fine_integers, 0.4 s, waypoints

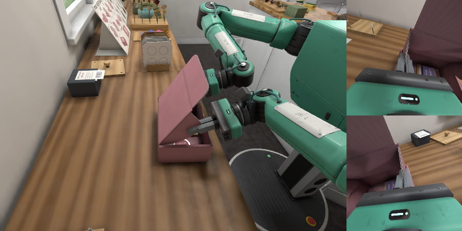R 596 -111 931, 93 -16 -33, -19 -98 -6, 2. L 613 95 933, 94 -2 -35, 0 -100 5, 2. Base. Camera 740 443 1310, -15 -73 -67, -99 16 5
59594,-11112,93123,24924,-2932,17786,222,61266,9494,93319,25468,422,17690,224,0,0,0

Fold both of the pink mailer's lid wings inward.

58763,-10683,91482,23924,-2374,19170,53,60452,9230,91954,24242,-163,19024,0,1,0,-5
